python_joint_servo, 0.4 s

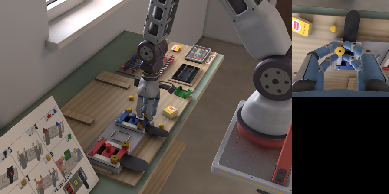R joints 6 38 133 1 9 -102, 647 -43 75, 0 0 -100, -9 100 0, 11, tips 19 -13 147, 18 14 146, -18 13 147, -18 -13 147. Torso joints 462. Camera 245 1003 899, 30 -77 -56, -91 -40 6
arm.servo_j([0.111, 0.665, 2.316, 0.014, 0.161, -1.783])
arm.gripper.move(0.011)
arm.move_thumb(0.019, -0.013, 0.147)
arm.move_index(0.018, 0.014, 0.146)
arm.move_middle(-0.018, 0.013, 0.147)
arm.move_ring(-0.018, -0.013, 0.147)
torso.move(0.462)

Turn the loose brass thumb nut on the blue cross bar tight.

arm.servo_j([0.108, 0.675, 2.316, -0.013, 0.147, -2.733])
arm.gripper.move(0.000)
arm.move_thumb(0.019, -0.005, 0.147)
arm.move_index(0.018, 0.007, 0.147)
arm.move_middle(-0.018, 0.006, 0.147)
arm.move_ring(-0.018, -0.006, 0.147)
